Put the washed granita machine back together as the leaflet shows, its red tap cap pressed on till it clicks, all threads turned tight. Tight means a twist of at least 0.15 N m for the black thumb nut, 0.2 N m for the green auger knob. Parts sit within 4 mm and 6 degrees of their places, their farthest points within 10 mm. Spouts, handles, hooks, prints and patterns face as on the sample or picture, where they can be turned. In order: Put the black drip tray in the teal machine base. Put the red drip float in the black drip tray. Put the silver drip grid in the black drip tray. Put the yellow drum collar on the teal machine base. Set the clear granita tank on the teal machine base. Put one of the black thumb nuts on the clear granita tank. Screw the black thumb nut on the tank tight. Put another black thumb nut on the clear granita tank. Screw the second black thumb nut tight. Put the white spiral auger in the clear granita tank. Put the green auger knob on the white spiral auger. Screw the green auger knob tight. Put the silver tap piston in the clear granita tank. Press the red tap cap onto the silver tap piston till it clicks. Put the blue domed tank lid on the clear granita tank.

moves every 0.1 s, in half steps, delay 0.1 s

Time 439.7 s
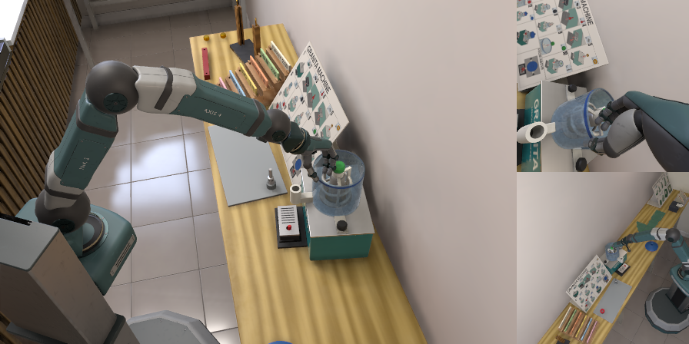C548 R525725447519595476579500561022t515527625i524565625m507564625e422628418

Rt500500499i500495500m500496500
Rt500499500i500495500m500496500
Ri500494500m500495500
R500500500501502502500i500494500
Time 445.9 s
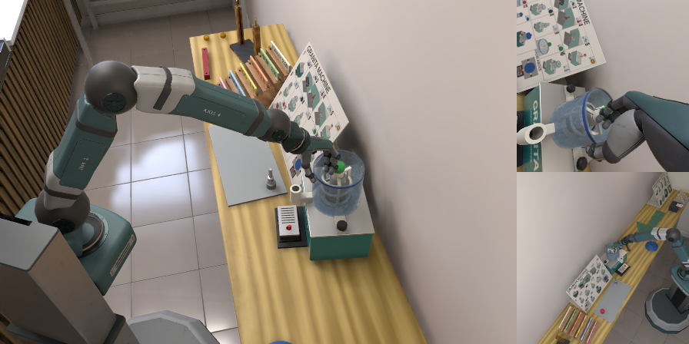C548 R525724447519595476579499561032t515521624i524568626m505568625e422628418

Rt500503500m501496500
Ri500495500m501496500
Rt500504500i500496500m500495500
Ri500496500m500495500
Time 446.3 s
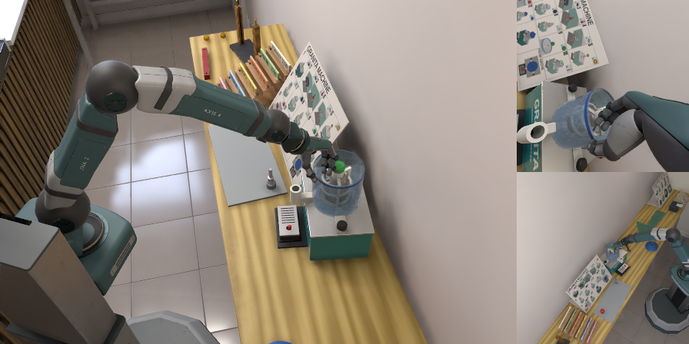C548 R525725447519595476579500561025t516523624i524563625m506564625e422628418

Rt500504500i500496500m500495500
Rt499504500i500496500m500495500
R500500500500502500500t499504500i500496500m500495500
R502498499507512506500t500504500i500495500m500495500
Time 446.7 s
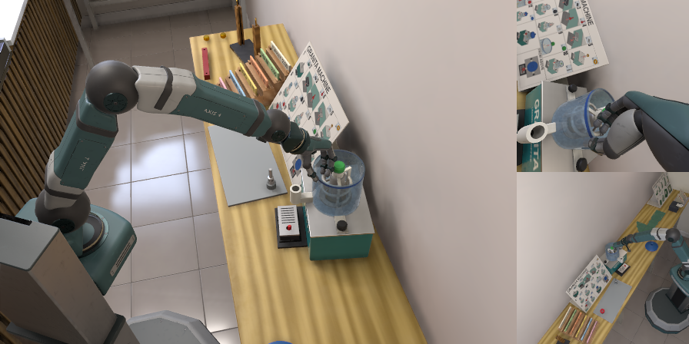C548 R525725447519595476579500561016t516527624i524558625m507558625e422628418

R504498498515522511500t500499500i500495500m500495500
R506498498518528512500t500499500i500495500m500496500
R503500497520530511500t501505499i499499499m500499499
R503500497519530509500t502518495i498495497m499495496
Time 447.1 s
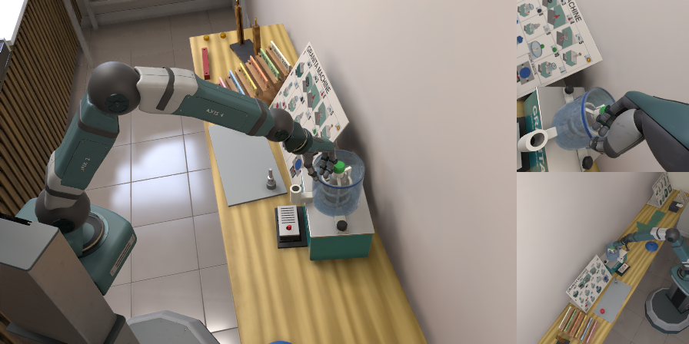C548 R525725447509598484587500548010t515528624i524552625m506552625e423629418

R503500497518528507500t503530489i497490494m499489493
R504498498512518503500t505536483i496486493m498486491
Rt505531486i498491496m499491495
Rt505524489
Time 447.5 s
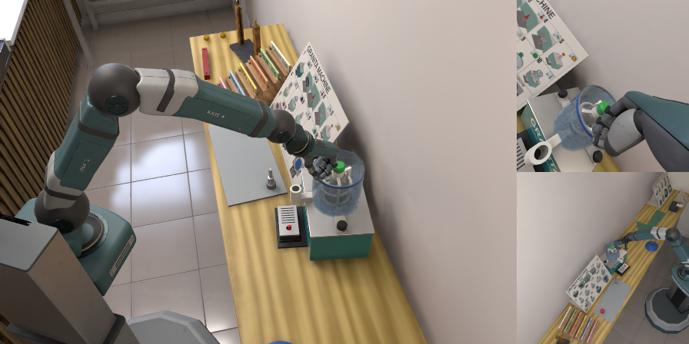C548 R524724446503600494594500534000t514538622i521545621m507546621e423629417

Rt505525488i500492496m499492496
Rt505526488m500492496
Rt505526487
Rt505527487i498491496m500492495
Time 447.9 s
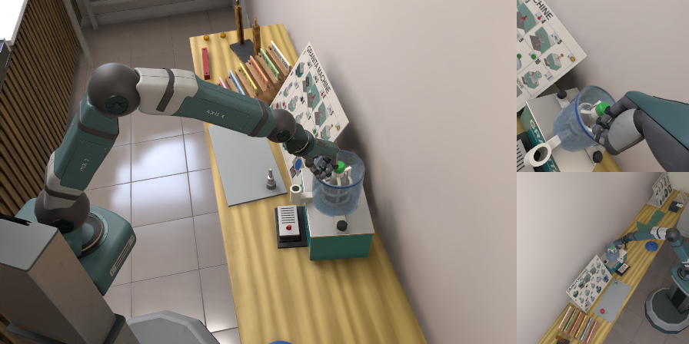C548 R524724446502600494594500534000t514539622i522545622m505544621e423629417

Rt502496503i502505504m502506504
Rt502502501i502507503m501506503
Rt502497501i503511502m500511503
R501504502t501490501i502517501m501514502
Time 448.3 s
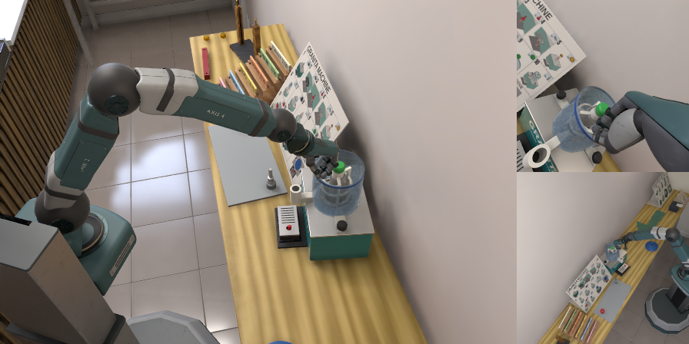C548 R525724447503600494594500534000t514537623i522549625m506548624e423629417

Rt501484501i501519501m500522501
R500504500497496499500t501483501i500517500m500518501
R496506502488482497500t501483501m500512500
R495502504478466490500t501491500
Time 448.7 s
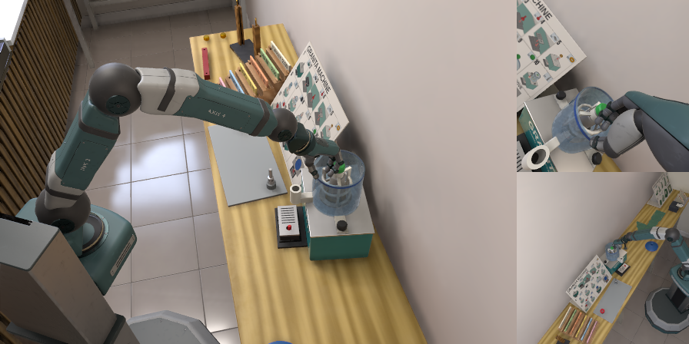C548 R525725447503600493593500536032t515523624i524570625m506571625e423629417

R496500506471458484500t500498500i500502500
R496502506471458484500t500509500i500496500m500496500
R496504506480472489500t500508500
R498506505491488495500
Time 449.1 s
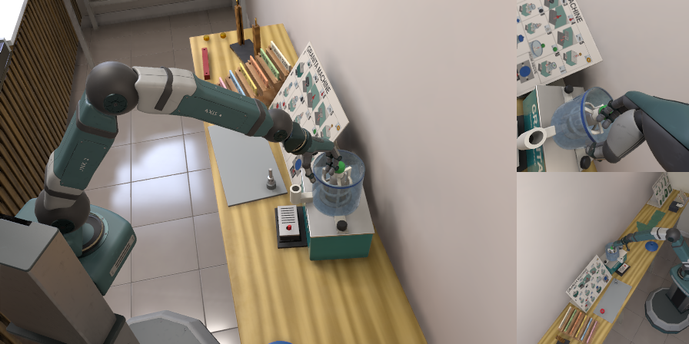C548 R525724446516596479582499557037t515519624i524573625m506570625e422628418

Rt500505500i500496500m501496501
Ri500496500
Rt500504500i500496500m500496500
Rt500504500i500496500m500495500
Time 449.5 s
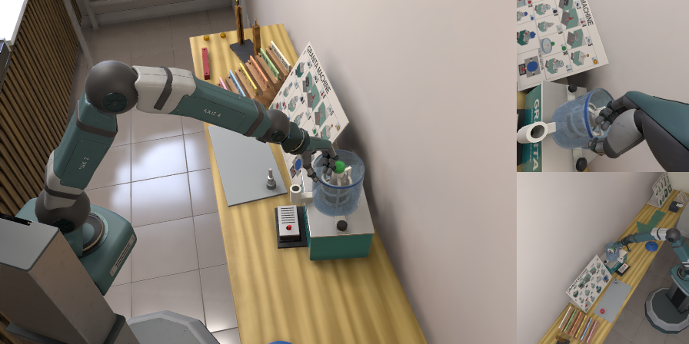C548 R525725447519595476579500562024t515527624i524567625m507564625e422628418

Rt500499500i500496500m500495500
Rt500499500i500496500m500495500
Ri500495500m500495500
R502500499501502502500i500495500m500495500
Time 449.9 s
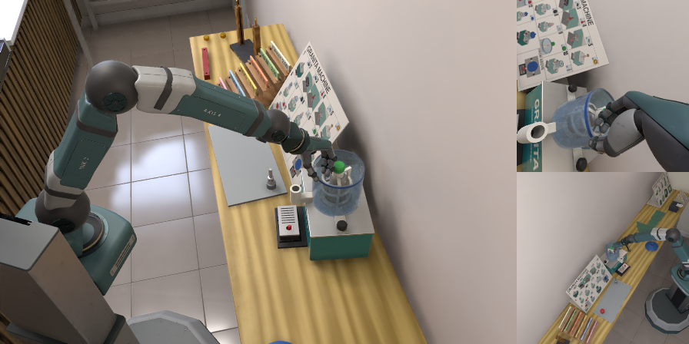C548 R525725447519595476579500562018t515528624i524562625m507559625e422628418

R502498499507512506500i500495500m500495500
R504498498515522511500i500495500m500495500
R504498498520528511500i500495500m500496500
R503500497520530511500i500495500
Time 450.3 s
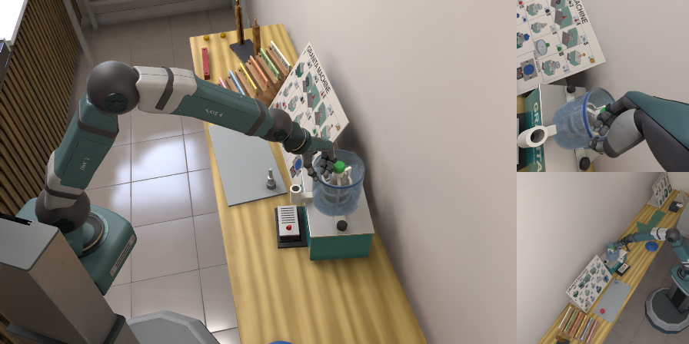C548 R525725447513597480583500555012t515528624i524556625m507553626e422628418

R503500497519530509500t500503500i500499500
R503500497518528507500t501513497i499496498m499495497
R501500497510518504500t502526492i497491496m499489494
Rt505537484i496485492m498484490
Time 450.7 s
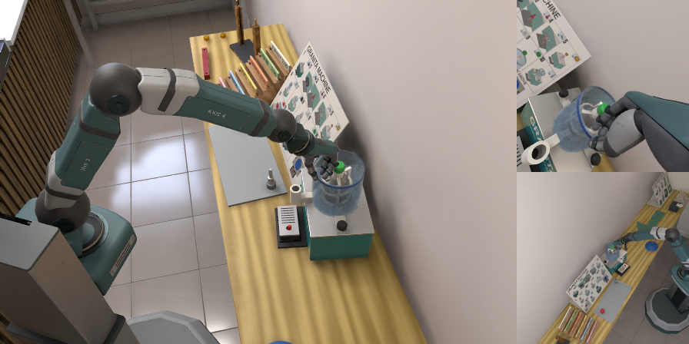C548 R525725447503600493594500535006t514530624i524551624m506548624e423629417

Rt505537483i496486493
R505500502500500500500t505532485i498492496m497488493
Rt505527487
Rt505528486i497494497
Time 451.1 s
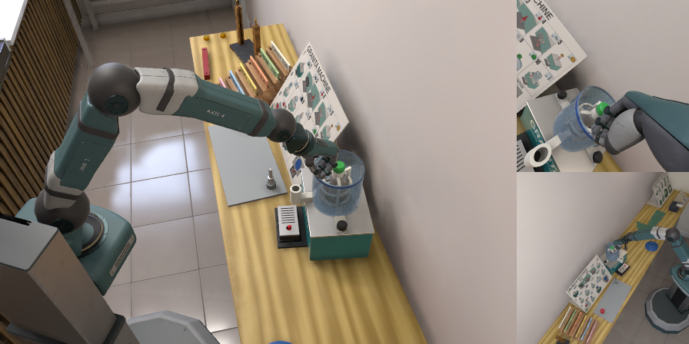C548 R524724447502600494594500534000t514538622i523544621m506545623e423629417

Ri497493497m498488493
Rt506530485i497492496m498488492
Rt505529486
Rt504520492i500500499m499497497
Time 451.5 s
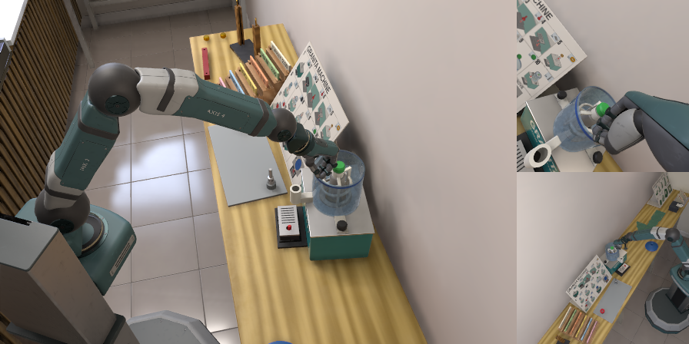C548 R525724447502600494594500534000t514538622i521545622m506544623e423629417

R503502501t502499499i502512502m501516502
Rt501483502i504528504m501527502
R503502501497496499500t501479503i502521503m501525503
R501504502489482494500t501479502i501518501m500517501
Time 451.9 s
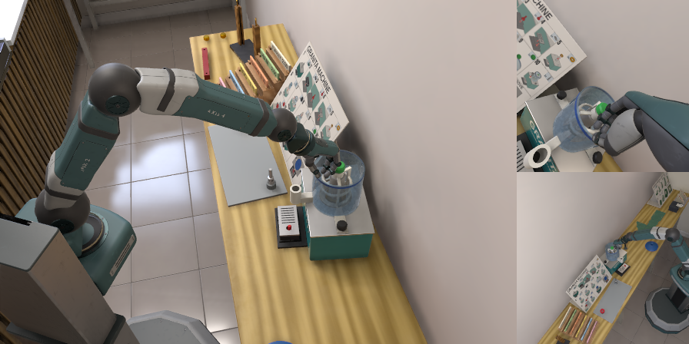C548 R525724447502600494594500534014t515533623i524562625m506562625e423629417

R496504502477466488500t501485501
R495500504471456484500t500497500
R494500507471458484500t500512500i500495500m501497501
R497504508482472488500t500511500i500495500m501497501
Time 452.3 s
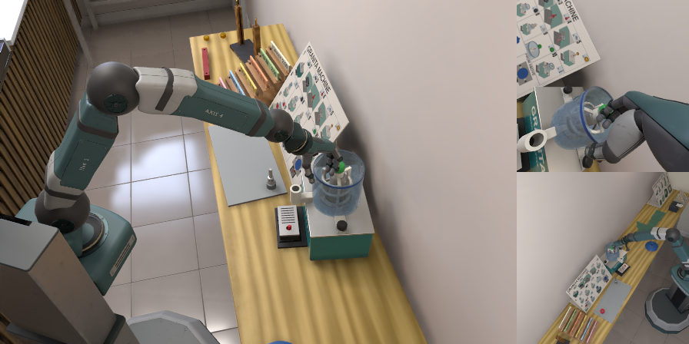C548 R525724446514597480584499555041t515516625i524573625m505570624e422628417

R501504506491488495500i500495500m501497501
R501504502t500506499i500495500m500496500
Rt500505500i500495500m500496500
Ri500495500m500496500
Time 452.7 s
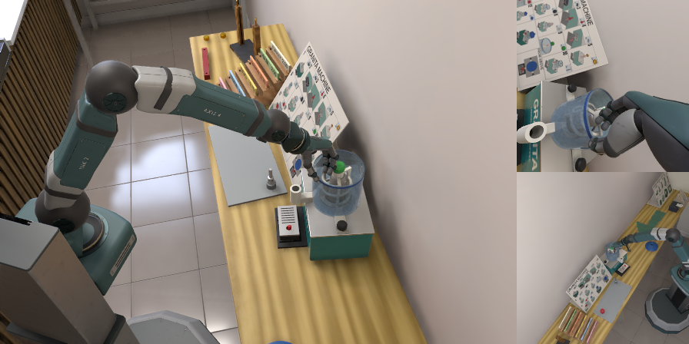C548 R525725447519595476579500562023t515528624i524566625m506565625e422628418

Rt500499500i500495500m500495500
Ri500495500m500495500
Ri500495500m500495500
Ri500495500m500495500
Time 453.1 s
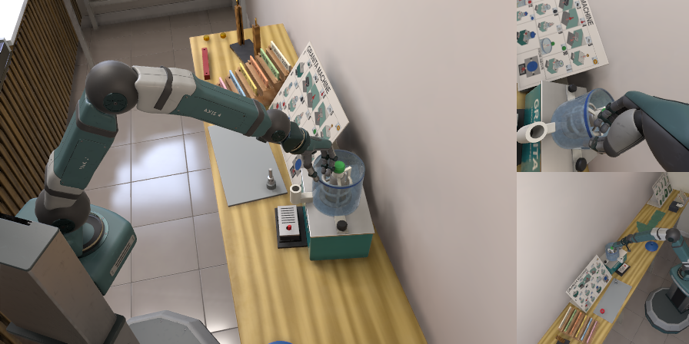C548 R525725447519595476579500562017t515528625i524560626m506559625e422628418

Rt500498500i500506500m500509500
Rt500493500i500515500m500516500
hold
Rm500509500
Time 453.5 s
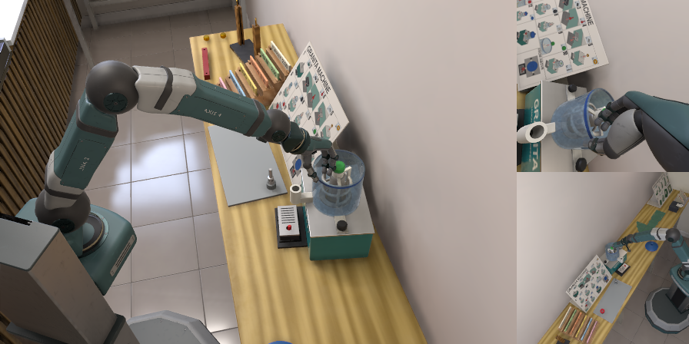C548 R525725447519595476579500562030t515523624i524570626m506566624e422628418

Rm500509501
Rm500509501
Rm500510502
Rm500511502
Rm500511502
Rm501511502
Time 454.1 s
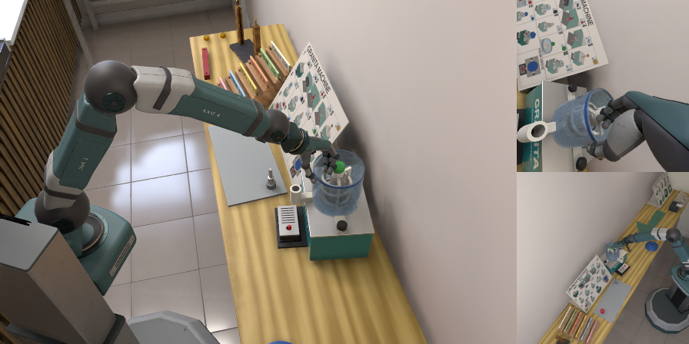C548 R524725447519595476579500562036t515520624i524573626m506570624e421628418

Rm501512502
Rm501512502
Rm501513502
R504502505500500500500
R506500504506506498500m500513502
R510500502512512497500
R513496501521520493500m500510502
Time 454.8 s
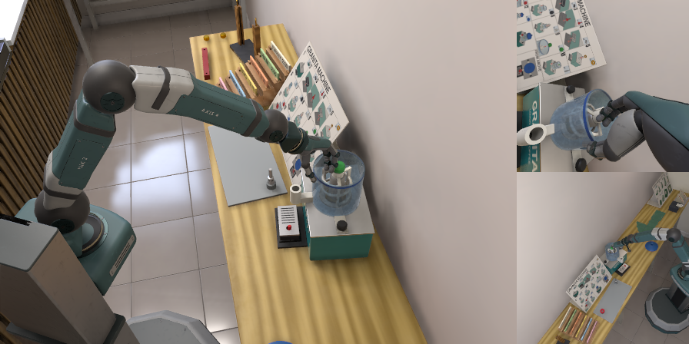C548 R524724447520596478580496559039t515520624i524573626m507575625e421628418

R516494502527526491500m500509502
R512494502527524491500
R512490502520516491500m500508502
R510488502510508493500m500508501
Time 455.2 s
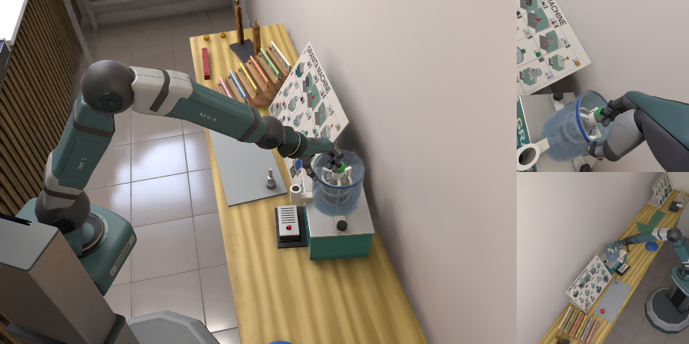C548 R526724448522597491588484544038t515520624i524571625m507575626e420627417

R508488503505504496500i500503500
Ri500504500
Ri500505500m500507500
Ri500506501
hold
Rt501501500i500507501
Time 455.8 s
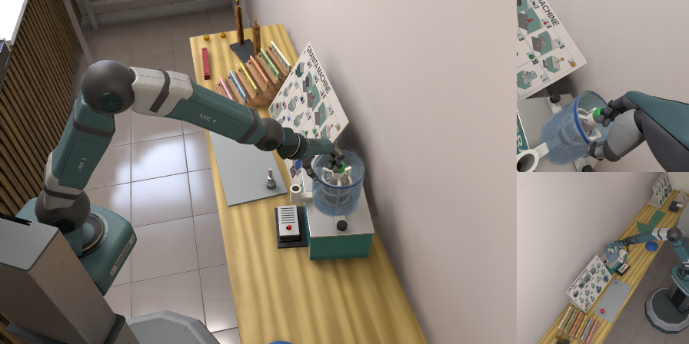C548 R526724448522597493589482541038t515520624i523571625m506575626e421627417

Rm500506500
Ri500508501
R506488515500498496500m500506499
R507488525500496496500t501502499i501509501m500505499
R513488531t501502500
R523488534502496495500i502510502
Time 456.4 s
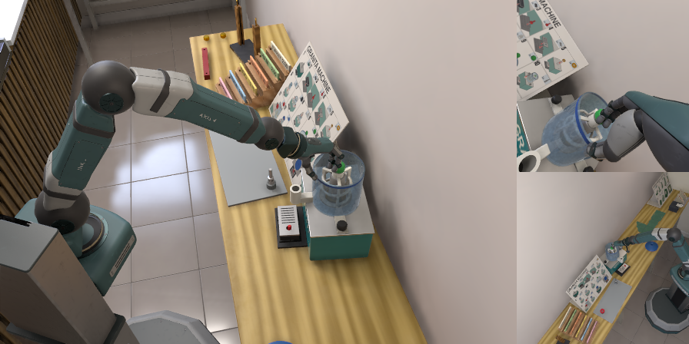C548 R526724449522597494589483542037t514518624i523570625m505571625e421627417

R533488527t502505500i502511502m502511502
R534506509499500498500m501502501
R533506495t504513499i500496499m500496500
R529508487501504497500t502519499i499494499m500494500
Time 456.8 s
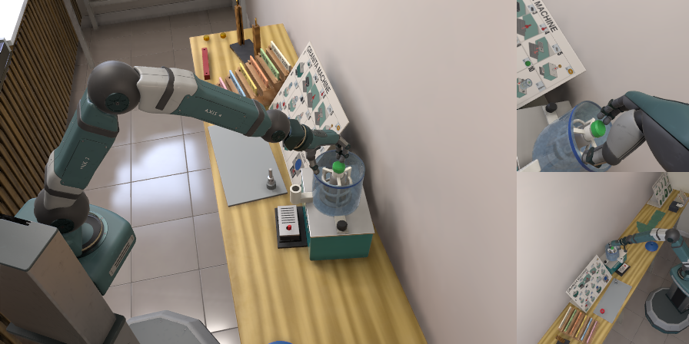C548 R531721453523597494588482543059t517506625i525580626m507579626e423629419

R524512481501504497500t499523498i499494499
R509504475501504497500t499504500
R491500473499504498500t498497500i499496500
R483500475t498494501
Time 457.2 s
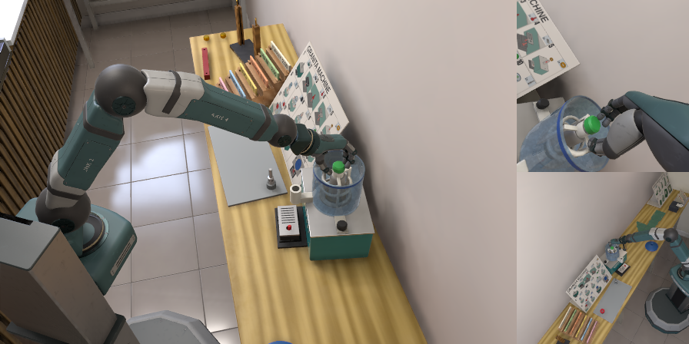C548 R534722449524597494589480541035t516525624i524577626m507574626e425630418

R478502483500502500500t499496500i499493499
R473504492
R469504504499498503500i500488499
R470504515499496503500i500487499
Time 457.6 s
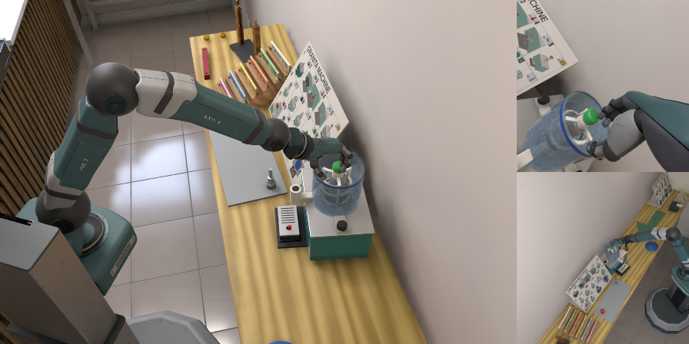C548 R530722446525597494590479539040t515521624i523578626m507574626e422628416

R482506523499494503500i500490499
R492508527499494503500
R505504528i501499500
R515502526500496500500i501505500m500501500
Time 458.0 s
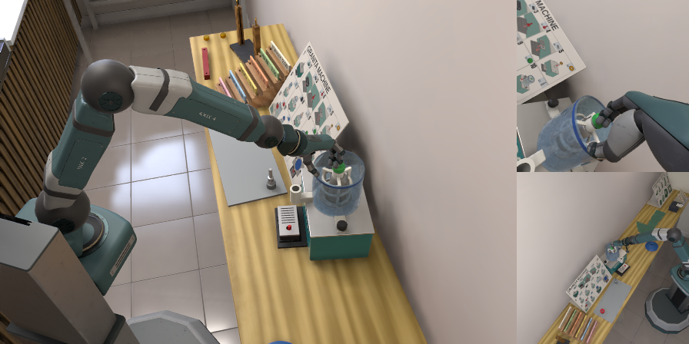C548 R527722450525597494588480543035t513519624i523566625m507572625e420627417

R525502518t503503500i500506501m500503501
R531504511500500500500t505508500m500505501
R532504497500502500500t506514500i500506502
R536504487500504500500t507519500i500510502
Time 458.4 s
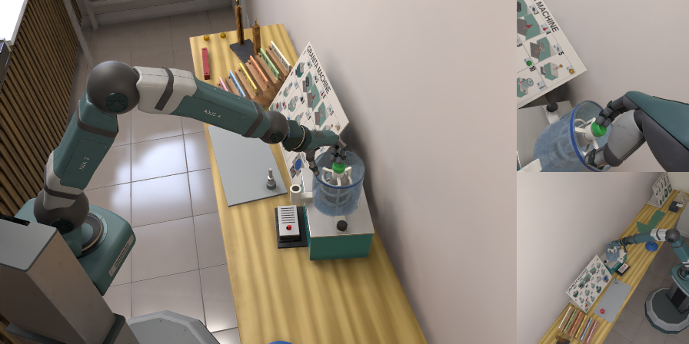C548 R530722453524597494588481544048t511506624i523564624m507574625e423629419

R533506475502506499500t508523499i500514502m500499500
R525510466502506499500t506528498m500499500
R503508471501504497500t500511498i500501500
R481500476499504498500t497497500i500498500
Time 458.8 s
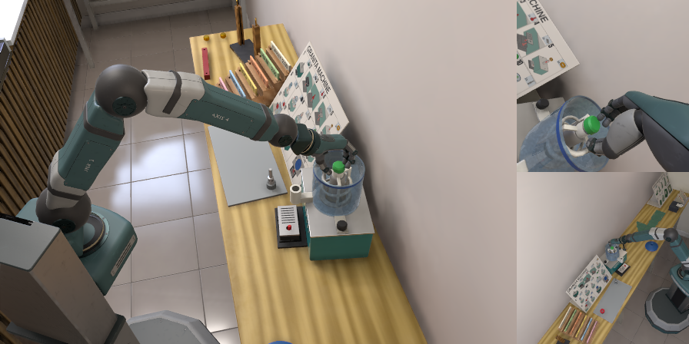C548 R534723448524597493589480540033t519528623i524579626m506574625e425630417

R475500482500502500500t497492501
R473504492i500492500
R471504504499498503500i499488499
R471504513499496503500t499499500i499484499
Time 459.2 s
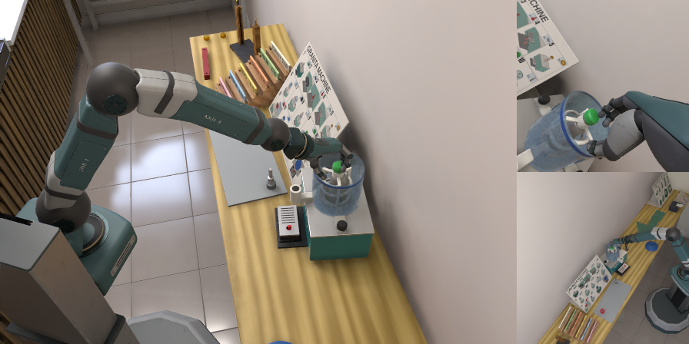C548 R530722446525597494590479539042t516521624i524582626m506574625e422628416

R483506512i499488498
Ri500490499
Rt500499500
hold
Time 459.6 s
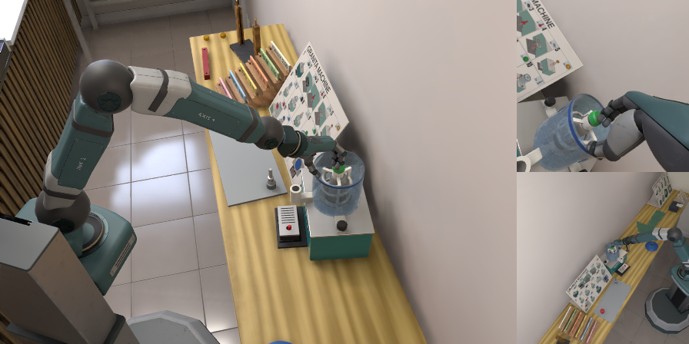C548 R528722448525597494589479541037t515521624i523572625m506574625e420627417

Ri500501500
Ri500506500
Ri500506501
hold
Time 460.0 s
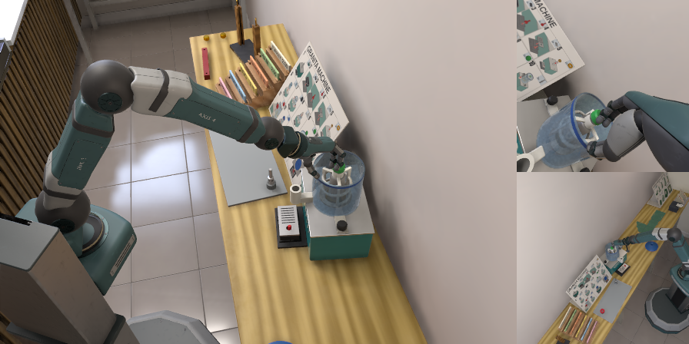C548 R527723448524597494589481541037t515521624i523570625m506574625e420627417

R499500498i500503500
R492500497i501503500
R486498493t500505500i501496500m500495500
R487490495494496501500i500496500
